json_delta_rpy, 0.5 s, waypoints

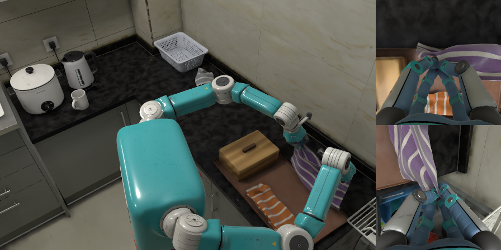R 668 -182 226, 51 19 -84, 77 -53 35, 0, tips 0 -2 123, 8 0 128, 0 6 128, -7 0 128. L 608 33 201, 41 1 -91, 80 -49 35, 1, tips 0 7 123, 9 0 124, 0 -8 124, -7 0 124. Base. Camera -28 -786 1259, 15 71 -69, 96 -27 -7

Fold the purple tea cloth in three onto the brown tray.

{"right": {"position": {"x": -34.9, "y": -8.9, "z": -28.6}, "rotation": {"roll": -0.1, "pitch": 0.9, "yaw": 0.0}, "thumb": {"thumb_x": 0.0, "thumb_y": 33.2, "thumb_z": -32.9}, "index": {"index_x": -55.5, "index_y": 0.0, "index_z": -62.4}, "middle": {"middle_x": 0.0, "middle_y": -54.7, "middle_z": -63.4}, "ring": {"ring_x": 55.4, "ring_y": 0.0, "ring_z": -64.5}}, "left": {"position": {"x": -35.3, "y": -9.2, "z": -29.8}, "rotation": {"roll": -0.3, "pitch": 1.4, "yaw": -0.4}, "grip": 0.00, "thumb": {"thumb_x": 0.0, "thumb_y": -33.2, "thumb_z": -31.1}, "index": {"index_x": -44.0, "index_y": 0.0, "index_z": -50.9}, "middle": {"middle_x": 0.0, "middle_y": 44.1, "middle_z": -51.7}, "ring": {"ring_x": 41.0, "ring_y": 0.0, "ring_z": -49.8}}}
